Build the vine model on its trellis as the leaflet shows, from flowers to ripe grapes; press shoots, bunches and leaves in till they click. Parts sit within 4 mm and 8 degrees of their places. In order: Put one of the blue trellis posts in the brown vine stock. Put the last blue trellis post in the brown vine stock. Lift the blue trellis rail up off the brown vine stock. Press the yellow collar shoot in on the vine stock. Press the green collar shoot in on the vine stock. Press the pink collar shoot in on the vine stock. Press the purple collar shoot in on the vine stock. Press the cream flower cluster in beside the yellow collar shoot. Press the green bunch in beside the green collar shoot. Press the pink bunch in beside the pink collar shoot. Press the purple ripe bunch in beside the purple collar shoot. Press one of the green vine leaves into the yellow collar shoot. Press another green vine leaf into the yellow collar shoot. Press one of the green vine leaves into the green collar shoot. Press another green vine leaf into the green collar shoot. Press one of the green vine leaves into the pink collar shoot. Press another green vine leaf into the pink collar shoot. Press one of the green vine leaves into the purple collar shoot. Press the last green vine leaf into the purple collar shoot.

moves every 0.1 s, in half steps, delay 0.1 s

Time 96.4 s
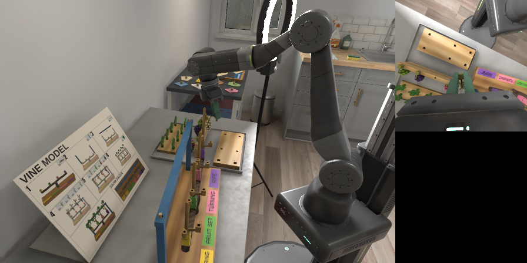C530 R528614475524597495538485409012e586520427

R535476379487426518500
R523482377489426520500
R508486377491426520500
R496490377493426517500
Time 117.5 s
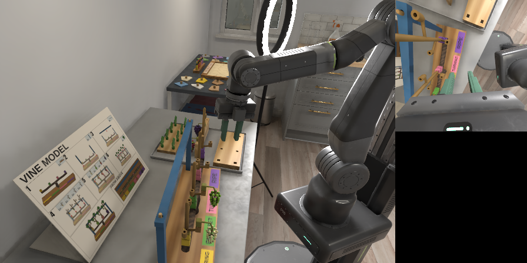C530 R531606429498600498600502507032e616514413

R515500591501576482500
R509504590503576481500
R500510589505574481500
R490520587509574480500
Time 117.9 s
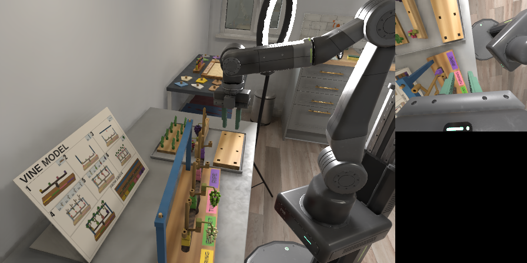C530 R533606448510599496588489453032e605515416

R479528584511574480500
R467538582513572480500
R454546580515572479500
R442558576517572479500
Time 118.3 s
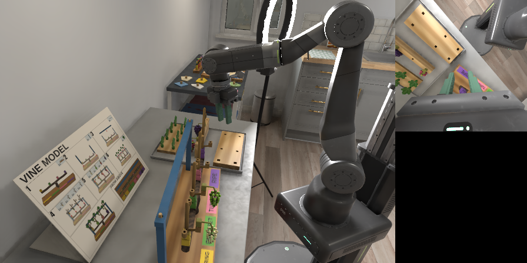C530 R529611464520598494555484418032e590518423

R433564574517570481500
R432566570519566481500
R437564563519560483500
R451564546516546487500
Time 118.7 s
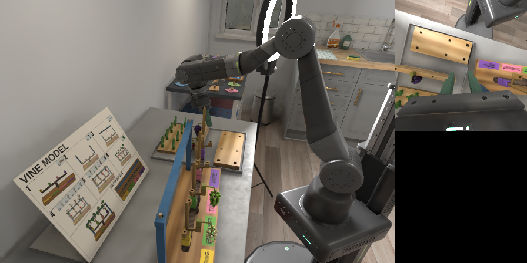C530 R514626482534594492498492400032e561534439

R468562529513530492500
R486550514508514497500
R496534503502504500500
R502514500
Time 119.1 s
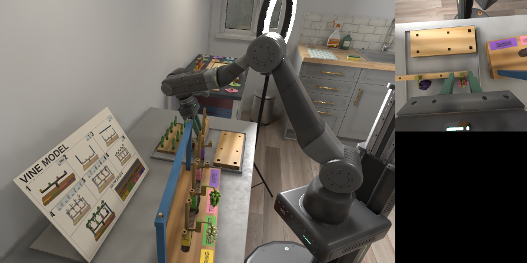C530 R507638488537592492479500402032e552542444

hold
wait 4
R502498498
hold
R504498497
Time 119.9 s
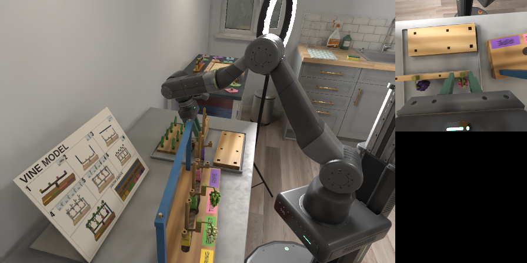C530 R507640488537592492479500402032e552543444

R504498497
hold
R502500498
R502514498
R502530498
